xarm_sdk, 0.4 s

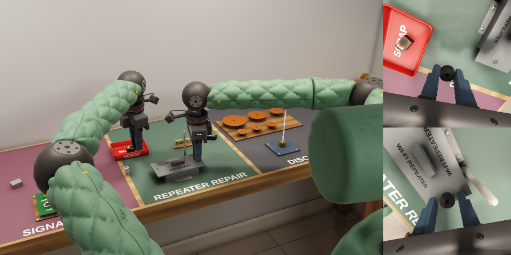R 816 -308 829, 0 0 -100, 85 -53 0, 34. L 953 -169 862, 0 0 -100, -99 15 0, 24. Camera -88 461 1560, 68 -56 -47, -64 -76 -2
right.set_servo_cartesian([816.1, -307.7, 829.2, 180.0, -0.1, 58.3])
right.set_gripper_position(261)
left.set_servo_cartesian([953.3, -169.5, 861.8, 179.9, -0.2, -98.5])
left.set_gripper_position(183)

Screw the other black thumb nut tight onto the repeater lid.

right.set_servo_cartesian([815.7, -307.7, 828.8, 180.1, -0.1, 80.5])
right.set_gripper_position(299)
left.set_gripper_position(0)
